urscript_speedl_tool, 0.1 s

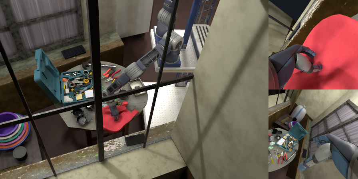R 55 875 1503, 0 100 0, -100 0 -6, 81, tips 13 -10 103, 18 89 104, 3 90 105, -11 90 102. L -34 1788 1136, 0 100 -1, -56 1 83, 36, tips 12 -17 105, 17 -65 106, 3 -67 105, -11 -43 103. Camera 1801, 6 78 62, 100 -7 0

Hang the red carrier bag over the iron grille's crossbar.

speedl(in_tool([0.000, 0.000, 0.000, 0.00, 0.00, 0.00]), a=5) # right
rq_move(0) # right
set_thumb([0.000, 0.000, 0.000]) # right
set_index([0.000, 0.000, 0.000]) # right
set_middle([0.000, 0.000, 0.000]) # right
set_ring([0.000, 0.000, 0.000]) # right
speedl(in_tool([0.000, 0.000, 0.000, 0.00, 0.00, 0.00]), a=5) # left
rq_move(178) # left
set_thumb([0.008, -0.078, -0.021]) # left
set_index([0.000, 0.061, -0.020]) # left
set_middle([0.000, 0.028, -0.005]) # left
set_ring([-0.001, -0.101, -0.003]) # left
